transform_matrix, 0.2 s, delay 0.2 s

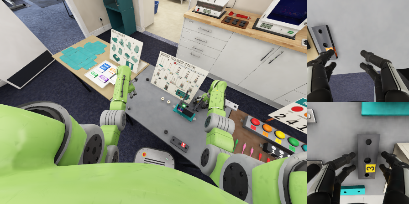R 586 -315 21, 0 1 -100, 41 91 0, 62, tips 18 -13 147, 18 66 147, -18 66 147, -18 -13 147. L 531 285 89, 1 0 -100, -55 -83 -1, 63, tips 18 13 147, 18 -66 147, -18 -66 147, -18 13 147. Base. Camera 100 13 792, 49 10 -87, 19 -98 0
right matrix: -0.912 0.410 -0.003 0.586 0.410 0.912 0.006 -0.315 0.005 0.005 -1.000 0.021; gripper: 0.062; thumb: 0.018 -0.013 0.147; index: 0.018 0.066 0.147; middle: -0.018 0.066 0.147; ring: -0.018 -0.013 0.147
left matrix: 0.833 -0.554 0.009 0.531 -0.554 -0.833 0.003 0.285 0.006 -0.007 -1.000 0.089; gripper: 0.063; thumb: 0.018 0.013 0.147; index: 0.018 -0.066 0.147; middle: -0.018 -0.066 0.147; ring: -0.018 0.013 0.147
base: 0.000 0.000 0.000

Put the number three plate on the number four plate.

right matrix: -0.912 0.410 0.004 0.585 0.410 0.912 0.007 -0.316 -0.001 0.008 -1.000 0.014; gripper: 0.063
left thumb: 0.018 0.014 0.147
